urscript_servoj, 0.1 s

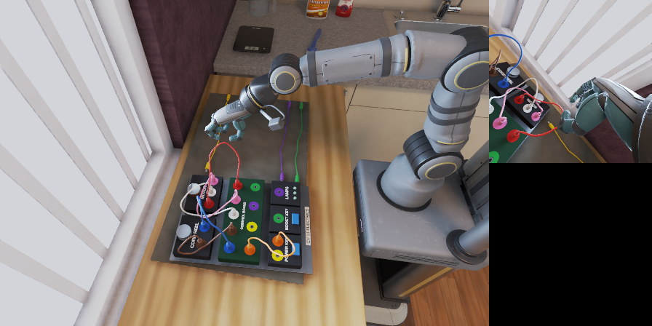R joints -9 8 -7 98 12 31 -12, 562 53 1111, 12 4 -99, 98 13 13, 11, tips 14 23 91, 14 56 91, 6 37 62. Torso joints 556. Base. Camera 448 507 1623, 9 -61 -79, -99 -14 -1
servoj([-0.1537, 0.1342, -0.1193, 1.7033, 0.2021, 0.5416, -0.2177])
rq_move(221)
set_thumb([0.014, 0.023, 0.091])
set_index([0.014, 0.056, 0.091])
set_middle([0.006, 0.037, 0.062])
set_torso([0.556])
set_base([0.000, 0.000, 0.0000])

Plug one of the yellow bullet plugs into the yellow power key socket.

servoj([-0.0078, 0.2222, -0.1028, 1.5839, 0.5295, 0.6601, -0.3786])
set_index([0.015, 0.056, 0.091])
